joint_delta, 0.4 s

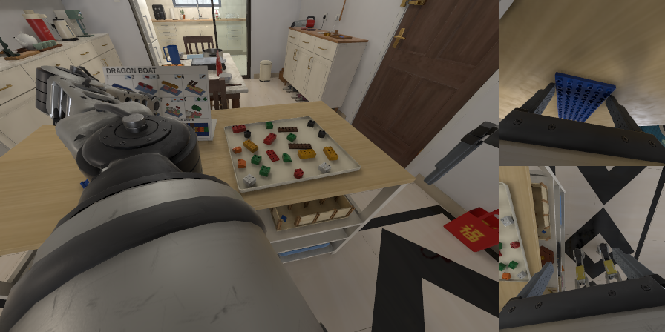R joints 111 9 -88 86 -69 96 -102, 402 27 263, 0 0 -100, 0 -100 0, 110. L joints 85 115 -120 57 93 -87 -36, -61 700 19, -46 -20 -87, 39 -92 1, 95. Torso joints 371. Base. Head 62 44. Camera 79 72 447, 34 63 -70, 88 -47 0

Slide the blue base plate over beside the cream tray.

L507472513512535460617490 B500500500 E499500
